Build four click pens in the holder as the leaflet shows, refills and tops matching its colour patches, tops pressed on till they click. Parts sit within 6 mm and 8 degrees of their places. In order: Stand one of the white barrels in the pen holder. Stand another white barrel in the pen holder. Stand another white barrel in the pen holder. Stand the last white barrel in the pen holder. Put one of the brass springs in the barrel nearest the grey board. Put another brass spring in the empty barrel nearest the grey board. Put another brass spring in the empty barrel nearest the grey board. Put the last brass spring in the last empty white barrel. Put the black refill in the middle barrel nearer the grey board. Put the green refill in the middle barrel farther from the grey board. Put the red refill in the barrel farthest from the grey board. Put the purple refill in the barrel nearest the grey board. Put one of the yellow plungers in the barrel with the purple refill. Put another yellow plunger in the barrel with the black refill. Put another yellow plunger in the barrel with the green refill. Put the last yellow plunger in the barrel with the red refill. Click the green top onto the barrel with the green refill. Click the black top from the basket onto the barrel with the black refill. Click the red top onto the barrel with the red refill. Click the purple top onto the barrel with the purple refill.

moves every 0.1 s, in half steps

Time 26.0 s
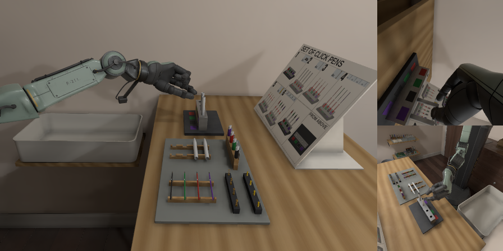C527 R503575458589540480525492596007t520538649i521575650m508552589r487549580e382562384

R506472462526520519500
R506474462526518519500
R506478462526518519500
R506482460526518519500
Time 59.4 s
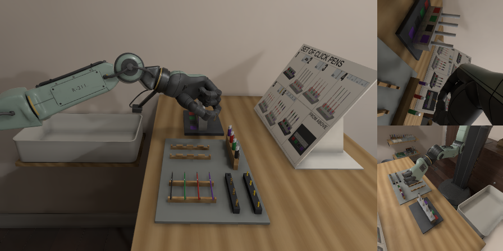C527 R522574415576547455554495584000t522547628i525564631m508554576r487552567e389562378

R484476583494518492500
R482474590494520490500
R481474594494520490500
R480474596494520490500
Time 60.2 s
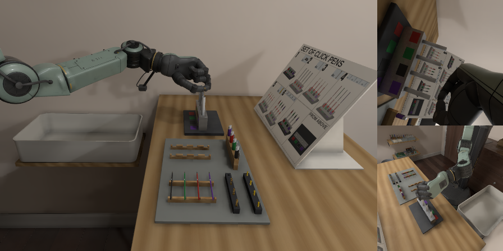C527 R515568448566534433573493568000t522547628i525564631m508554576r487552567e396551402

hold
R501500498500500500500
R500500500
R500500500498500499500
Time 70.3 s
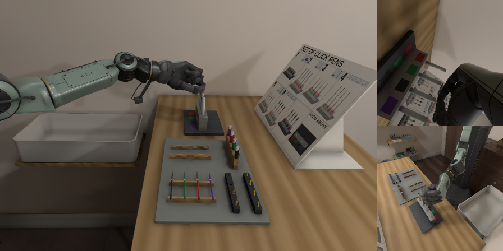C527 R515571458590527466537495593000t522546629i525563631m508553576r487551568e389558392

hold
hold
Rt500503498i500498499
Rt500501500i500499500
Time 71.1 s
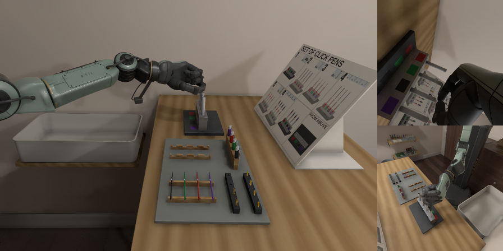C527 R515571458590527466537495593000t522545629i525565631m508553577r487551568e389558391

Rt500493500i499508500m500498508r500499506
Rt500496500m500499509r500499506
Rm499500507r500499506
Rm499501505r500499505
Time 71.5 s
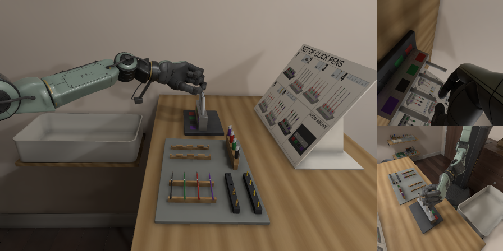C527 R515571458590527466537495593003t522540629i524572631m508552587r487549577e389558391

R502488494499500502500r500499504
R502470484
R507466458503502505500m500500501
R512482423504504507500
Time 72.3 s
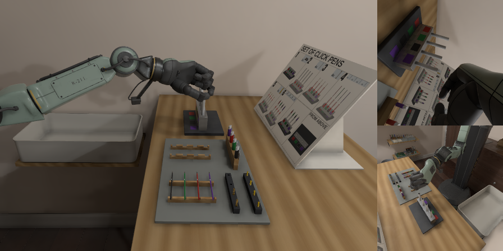C527 R519567428585538464541493591003t522540629i524572631m508552589r487548579e387562380

R519514399506506510500
R519518397506504510500
R517520397506504510500
R517522399506506510500
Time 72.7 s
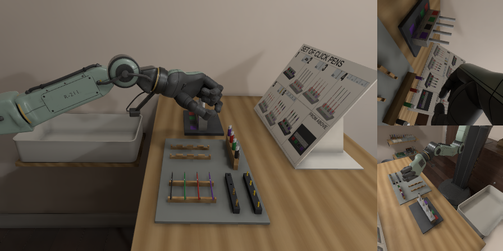C527 R523572406581546464544492589003t522540629i524572631m508552589r487548579e386563373

R518524401506506510500
R518528401506506510500
R518528401504506509500
R517526399504504509500
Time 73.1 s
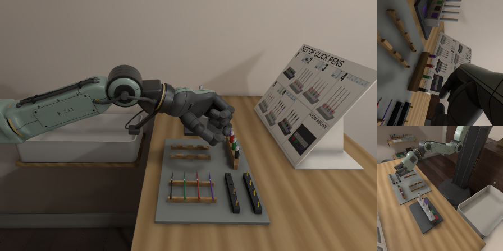C527 R527578384576553463548492587003t522540629i524572631m508552589r487548579e387563367

R516526403506504510500
R517528407506506510500
R515530421504504507500
R509532442502504507500
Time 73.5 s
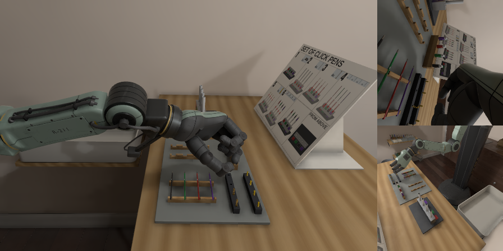C527 R529585365572559463551492586003t522540629i524572631m508552589r487548579e390562362

R505524466
R502510486
R501502498500500500500
hold
hold
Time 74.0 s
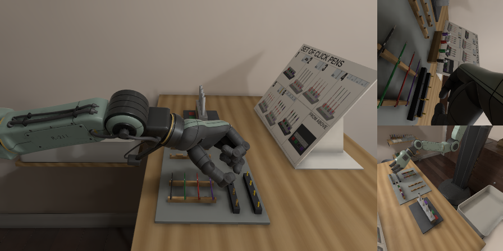C527 R530587362571560463551492585003t522540629i524572631m508552589r487548579e391562361

R499516502
R499532502
R500536500
R500530500
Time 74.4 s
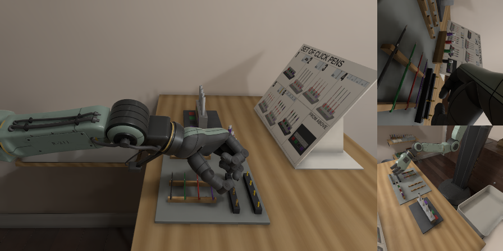C527 R530592362571560463551492585003t522540629i524572631m508552589r487548579e391562361

R500526500
R498522499
R500512500
hold
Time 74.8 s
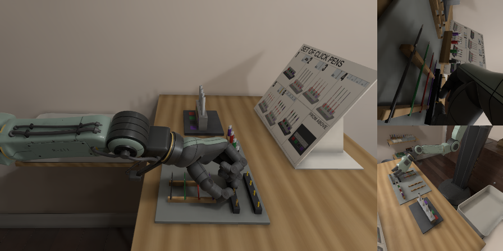C527 R530597362571560463551492585003t522540629i524572631m508552589r487548579e391562361

hold
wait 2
Rt500502500i500498500
Rt500505500i500495500
Ri500495500
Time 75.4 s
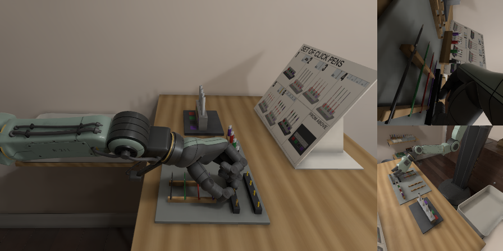C527 R530597362571560463551492585000t522542629i524570631m508552589r487548579e391562361

Rt500504500i501494500
Rt500503500i501494500
Rt500503500
Rt500504500i500497499
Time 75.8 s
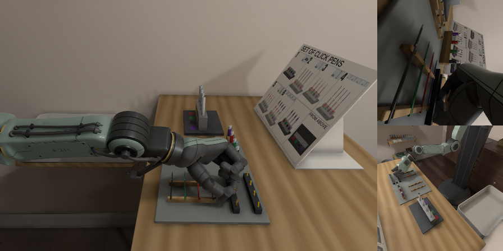C527 R530597362571560463551492585000t522547629i525564632m508552589r487548579e391562361

Rt500501500
R500498500t501501498i501497498m500500499
R500490500t501503497i501494497m500500497r500500497
R500482500t501505497i501493496m500500496r500500496
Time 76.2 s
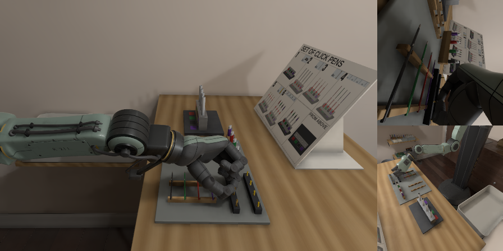C527 R530596362571560463551492585000t522546629i525563631m508552587r487548578e391562361

R500472500m500500496
R500464500m500500496r500500497
R500460500m500500496r500500497
R500462500m500500496r500500497
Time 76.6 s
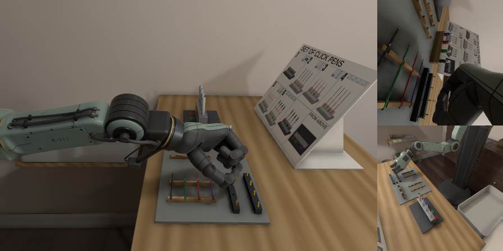C527 R530588362571560463551492585000t522546629i525563631m508552582r487548573e391562361

R500476500m500500496r500501497
Rm500500496r500501497
hold
Rm500501497r500501497
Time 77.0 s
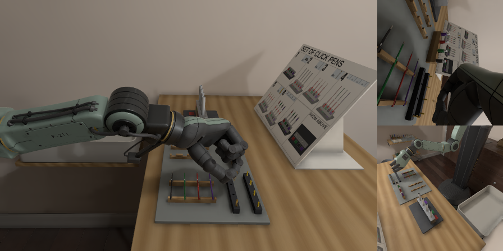C527 R530586362571560463551492585000t522546629i525563631m508552578r487549570e391562361

R499498504
R495490528501500498500
R491482556499498496500m500501499r500502499
R488476577497496495500
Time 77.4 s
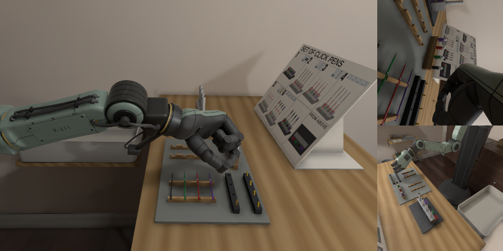C527 R529583371572558463550491586000t522546629i525563631m508554575r487551568e390562362

R486472591495496495500
R485472595498496493500
R485470595498496493500
R485470595498496493500
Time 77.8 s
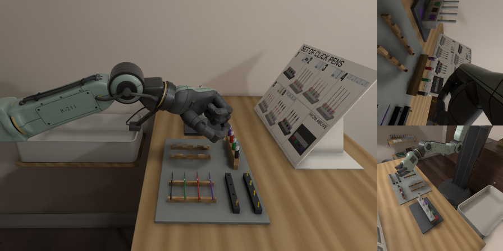C527 R526576392576554464548492587000t522546629i525563631m508554575r487552567e388563368

R485470595498496493500
R485470595498494493500
R485470595498494493500
R485474595497496495500
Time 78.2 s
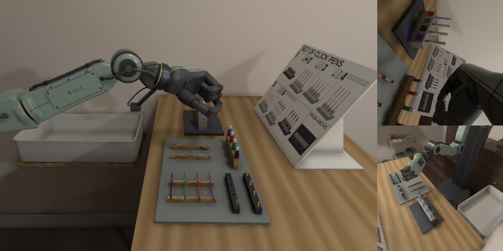C527 R523570413580549465544491589000t522546629i525563631m508554575r487552567e388562374

R484476597497496495500
R484478597498494493500
R484482597498496493500
R484484599498496493500
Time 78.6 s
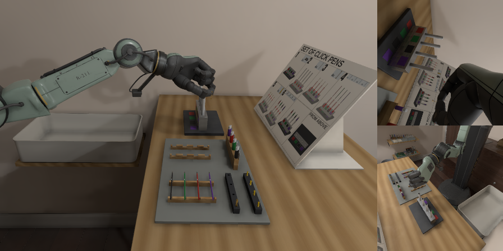C527 R520565434583545466542491590000t522546629i525563631m508554575r487552567e390560381

R484488599498496493500
R484494599495496495500
R484498599497494495500
R485504593497494495500
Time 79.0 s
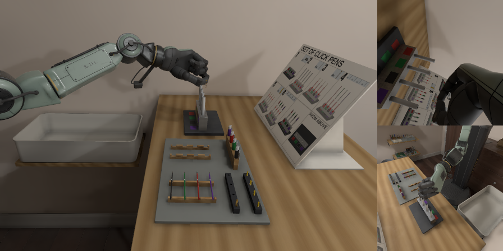C527 R516564456586540468539492592000t522546629i525563631m508554575r487552567e392557391

R486512583497496495500
R488522561499498496500
R492526537501498498500
R496520515
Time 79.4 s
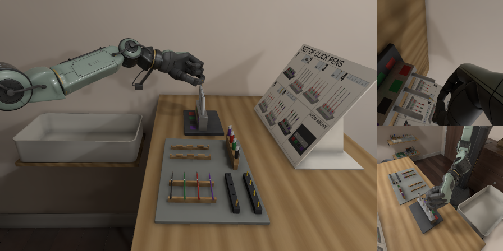C527 R514568468587538468538492592000t522546629i525563631m508554575r487552567e394554398

R499506504
R500500500500498500500
hold
hold
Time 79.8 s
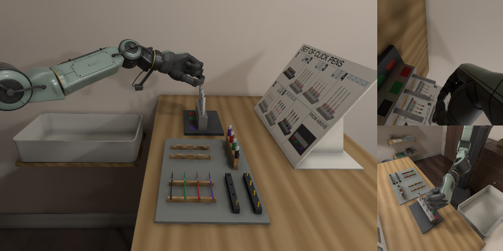C527 R514568468587538469537492593000t522546629i525563631m508554575r487552567e394554398

R502506499504500501500
R502510499506500502500
R502514499
R500512500
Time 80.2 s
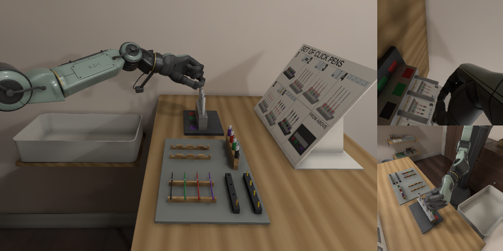C527 R515571468587539470537490592000t522546629i525563631m508554575r487552567e394554397

R500508500
hold
R500500500
hold
Rt500505498i501495497
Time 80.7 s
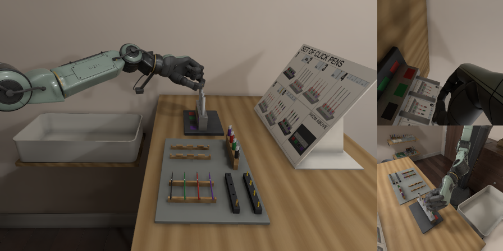C527 R515572468587539470537490592000t522546629i525563631m508554575r487552567e394554397

Rt500502499i500498499
Rt500499500i500501500
hold
Rt500498500i500501500
